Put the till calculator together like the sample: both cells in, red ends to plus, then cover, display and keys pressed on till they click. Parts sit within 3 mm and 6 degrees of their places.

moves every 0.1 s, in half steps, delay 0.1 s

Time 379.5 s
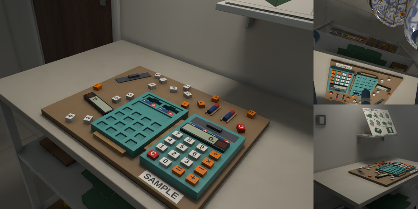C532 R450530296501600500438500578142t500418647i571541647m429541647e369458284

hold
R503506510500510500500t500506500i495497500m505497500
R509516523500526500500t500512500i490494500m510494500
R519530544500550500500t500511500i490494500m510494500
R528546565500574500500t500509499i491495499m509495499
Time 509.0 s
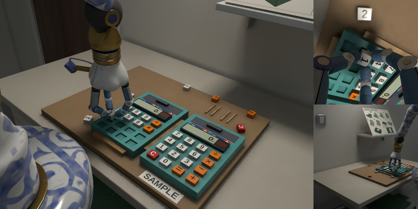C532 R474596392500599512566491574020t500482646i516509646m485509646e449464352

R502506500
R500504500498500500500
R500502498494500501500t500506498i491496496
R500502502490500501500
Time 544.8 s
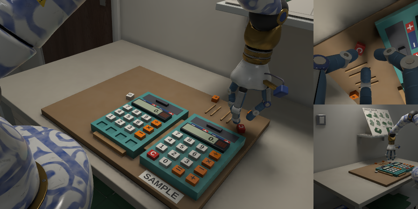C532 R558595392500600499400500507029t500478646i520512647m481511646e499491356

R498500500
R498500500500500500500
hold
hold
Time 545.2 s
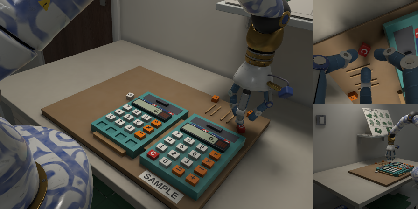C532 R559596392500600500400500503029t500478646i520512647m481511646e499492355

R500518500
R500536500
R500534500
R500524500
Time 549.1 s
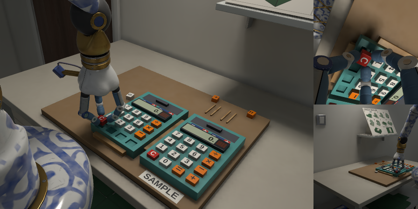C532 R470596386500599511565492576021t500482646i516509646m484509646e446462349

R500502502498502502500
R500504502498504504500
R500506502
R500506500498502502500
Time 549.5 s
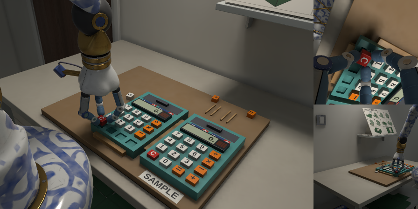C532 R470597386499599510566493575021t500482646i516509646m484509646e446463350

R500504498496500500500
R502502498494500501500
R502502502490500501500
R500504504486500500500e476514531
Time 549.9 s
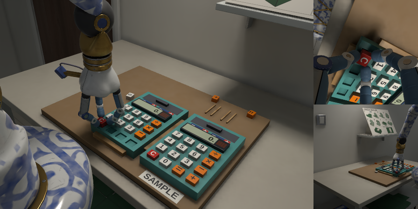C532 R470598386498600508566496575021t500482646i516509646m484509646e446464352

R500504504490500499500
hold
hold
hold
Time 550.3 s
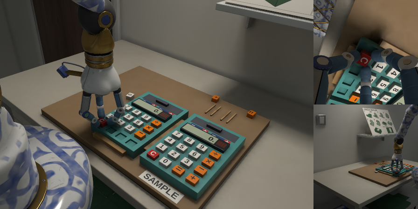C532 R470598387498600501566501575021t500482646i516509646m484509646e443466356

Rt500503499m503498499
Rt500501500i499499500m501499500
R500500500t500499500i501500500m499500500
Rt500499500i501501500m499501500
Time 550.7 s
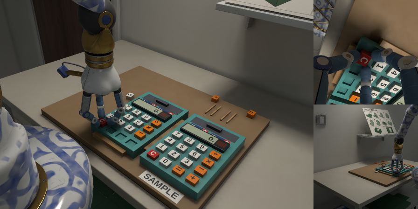C532 R470598387498600501566501575021t500481646i516509646m484509646e443466356

Rt500498500i502501500m498501500
R500494500
R500484500m499501500
R502476496
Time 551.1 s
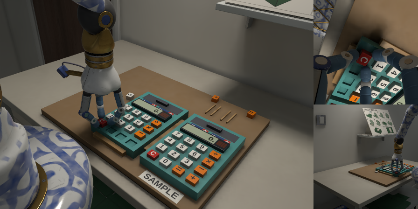C532 R470598387498600501566501575026t500479647i518510646m482510646e443465355

R503482477498500498500t500499500m499501500
R506494463498500496500i501501500
R505508471
R503516490m499500500
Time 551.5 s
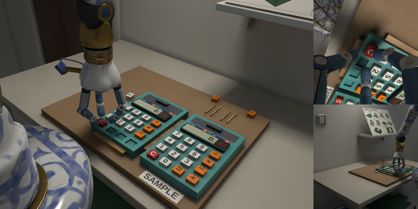C532 R471595382499600500566500575028t500478647i519511646m481511646e442463350

R500524500
R500520500
R500494496
R500468496i502502504
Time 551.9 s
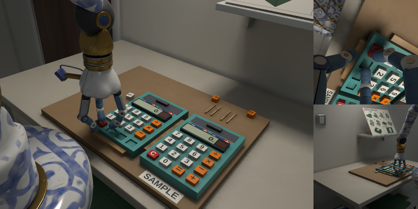C532 R471597382500600501566500575027t500478647i518510644m481511646e443464353

R500470498i501501502
R500488500
Ri499500499
hold
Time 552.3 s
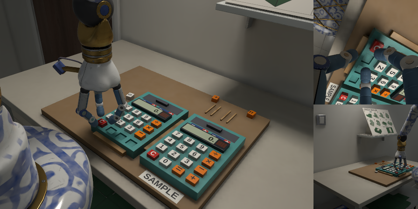C532 R471593381500600500566500575029t500478647i520512647m481511646e442462348

R500500502500498500500t500497500i502501499m498501500
R504498514500484500500t500495500i504502500m496503500
R507498527500464500500
R512498549500436500500
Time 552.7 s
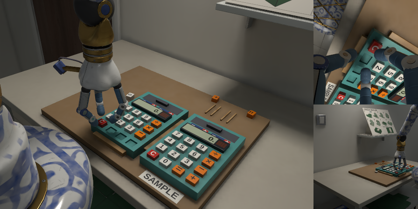C532 R471593382500600500562500578033t500475647i521512646m479512646e442462349

R516500567500414500500
R519500576500404500500e517522540
R519500576500402502500e519524538
R517500577500402502500e524524535
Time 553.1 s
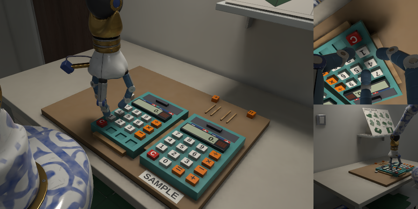C532 R474592396500600499508501600038t500473647i523514647m477514646e445465356

R519500576502402500500e528524535
R519500576502402500500
R517500575502402500500
R517500575500402500500
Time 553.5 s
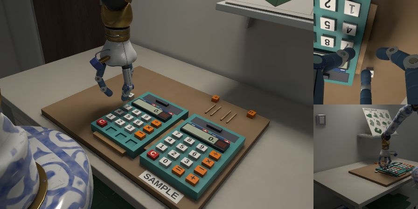C532 R478592413500600499438501578038t500473647i523514647m477514646e451471364

R517502573500406500500
R513514557502428502500
R508522535502452502500
R504516518502476500500
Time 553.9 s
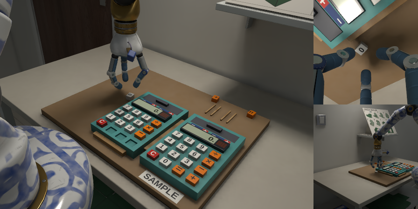C532 R481594428500600499403500523038t500473647i523514647m477514646e458478371

hold
R500500500
hold
R500504500500500500500
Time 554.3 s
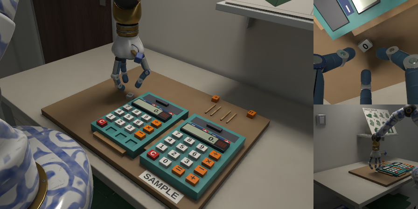C532 R482596430500600500401500513038t500473647i523514647m477514646e460480372

R500518500
R500534502500502500500
R500536502
R500526500
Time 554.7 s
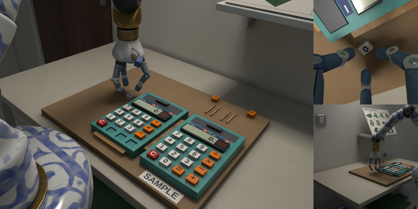C532 R482600430500600499401500513038t500473647i523514647m477514646e461482374

R500512498
hold
hold
hold
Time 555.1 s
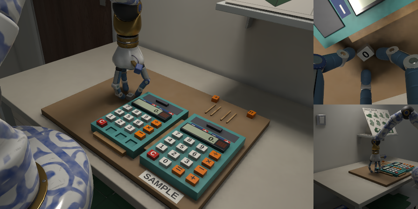C532 R482603430500600500401500514038t500473647i523514647m477514646e461484376

R500500500t500505500i496497500m504497500
R500502502
hold
Rt500502498i496498498m503498498
R500496500t500503498i495497497m503498498
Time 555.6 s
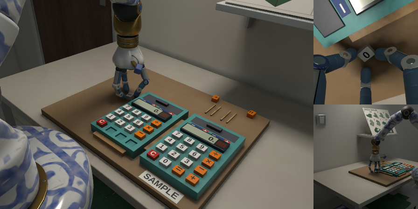C532 R482604430500600500401500514031t500476647i521512647m480511646e461484376

R498496502t500505498i493496497m504498498
R499496508i495495498
R498498514t500505499i496495499e491506509
R498502514
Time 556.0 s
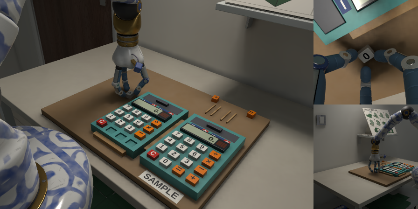C532 R482603432500600500401500514027t500477646i519513646m484509644e461484376

R497502512i496494498
R499502506
hold
hold
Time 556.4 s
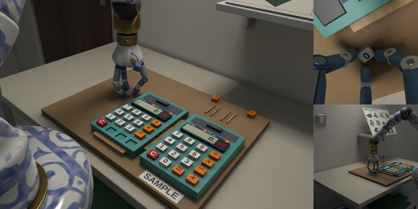C532 R481604434500600500401500514027t500477646i519513647m484509644e460486378

hold
Rt500502499i498497499
R500498500t500501500i499500500
Rt500499500i501500500m499501500
Ri501500500
hold
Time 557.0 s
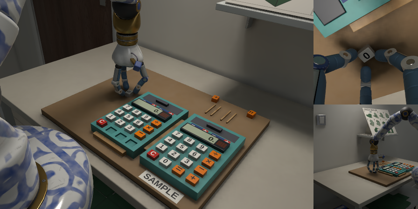C532 R481603434500600500401500514028t500477647i519514647m484509644e460486378

hold
R502500498500502500500
R503500492500506500500
R505500487500514500500
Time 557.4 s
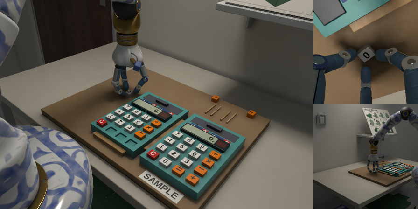C532 R481603434500600500401500514030t500476647i520514647m483510644e460486378

R502500486500524500500
R501500490500534500500
R498498498500544500500i499499499
R498498502500536500500
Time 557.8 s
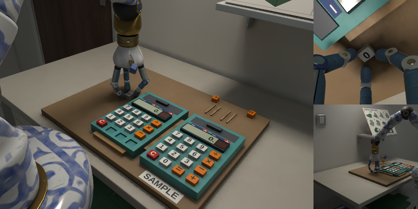C532 R482604431500600500404500528030t500476647i520514647m483510644e459485377

R498500502500518500500
hold
hold
Ri500499500
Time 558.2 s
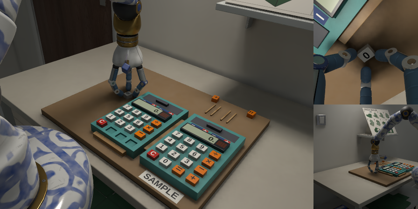C532 R481603431500600500412500547029t500476647i520514646m483510644e458485378

R500486500t500502499i499497499m498501501
R500462500t500505498i495495498m501499500
R500456498i495496498
R502472498t500504499
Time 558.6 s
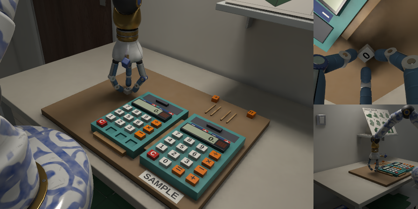C532 R481598432500600500412500547028t500477646i519513646m483510645e457483376

R502488498
hold
hold
hold
R494508501500508500500
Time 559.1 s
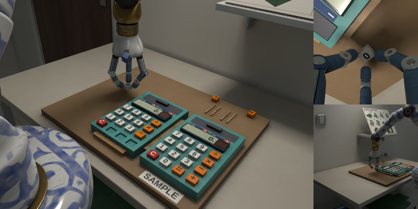C532 R482596431500600500412500547027t500477646i519513646m484509644e457481374

R488518499500514500500
R486524500500516498500
R486524500500514500500
R490522499500510500500
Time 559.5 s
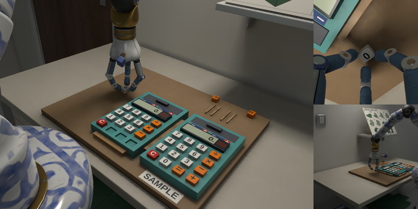C532 R479599431500600499416500554027t500477646i519513646m484509644e455482376

R494518499500506500500
R498512500
R500508500
R500504500
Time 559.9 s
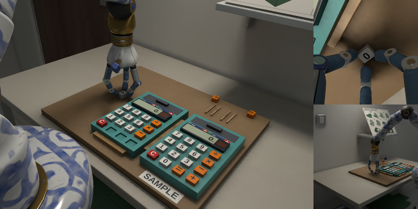C532 R478603431500600499419500558027t500477646i519513646m484509644e455484378

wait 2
Rt500502499i497497499
Rt500501500i499499500
R500498500t500499500i501500500
Rt500499500i501501500m499501500
Rt500498500i502501500m498501500
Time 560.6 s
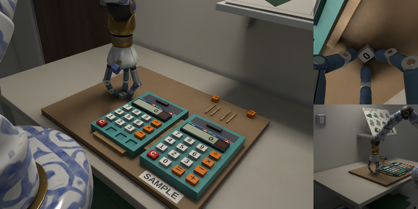C532 R478604431500600499419500558028t500477646i519514646m484509644e455484378

Rt500498500i502501500m497502500
Rt500498500
Rt500498500i502500500m496502501
Ri502499500m496502502
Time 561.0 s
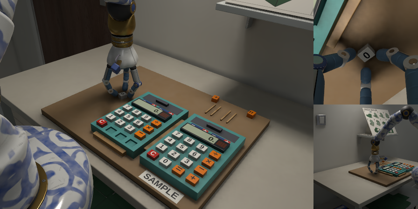C532 R478604431500600499419500558033t500474646i522515646m482511644e455484378

Rm496502502
Rm497502501
hold
R500498500500502500500
R502498496500512500500
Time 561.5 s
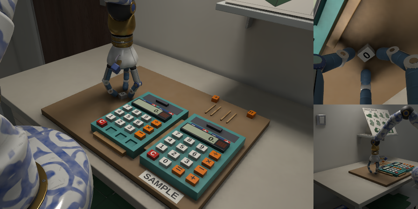C532 R478604431500600499419500558038t500473646i523514646m477513646e455484378

R501498494500524500500
R497498492500530500500
R495500493500532500500e482498500
R495500495500530500500e480500502
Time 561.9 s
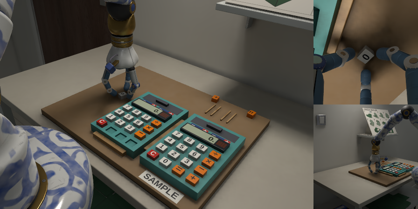C532 R478603430500600500431500572038t500473646i523514646m477514646e454484377

R496500497500528500500
R498500496500518500500
hold
hold
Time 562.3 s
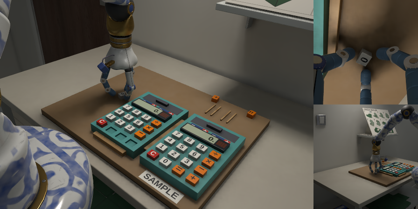C532 R477604429500600500444500583038t500473646i523514646m477514646e451484378

hold
R500498500500498500500t500505500i496497500m503498500
hold
Rt500505500m503498500
Rt500505500i496498500m503498500
